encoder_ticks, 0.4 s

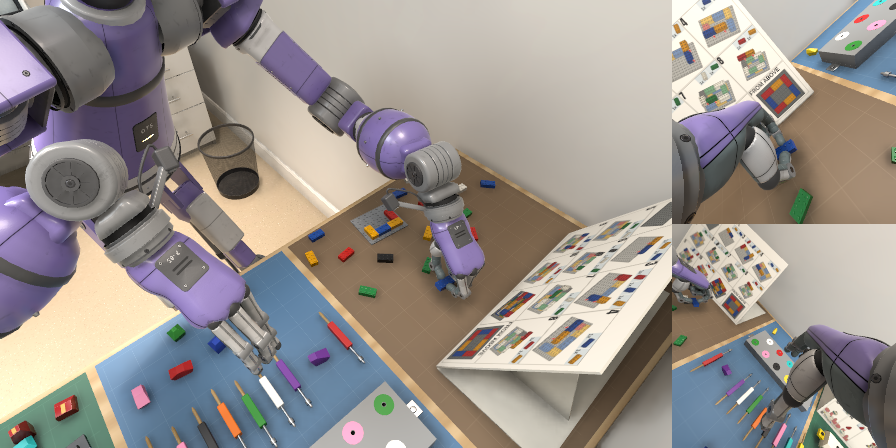R joints 69 62 -34 143 -129 96 -119, 419 -206 225, 0 0 -100, 100 0 0, 96, tips 15 -12 123, 21 106 124, 4 106 125, -13 107 122. L joints 63 22 -34 84 36 -65 -1, 600 108 29, 0 0 -100, -87 50 0, 4, tips 18 -32 107, 19 -59 109, 7 -44 69, -10 -40 61. Torso joints 404. Base. Camera 658 -331 655, -37 55 -75, 85 52 -4
2835,2755,1663,3679,578,3146,688,96,15,-12,123,21,106,124,4,106,125,-13,107,122,2762,2303,1659,3003,2462,1309,2038,4,18,-32,107,19,-59,109,7,-44,69,-10,-40,61,404,0,0,2048

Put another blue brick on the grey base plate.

2835,2755,1663,3679,578,3146,688,96,15,-12,123,21,106,124,4,106,125,-13,107,122,2715,2450,1651,3096,2800,1268,1632,0,19,-39,103,20,-49,103,7,-44,65,-10,-41,57,404,0,0,2048
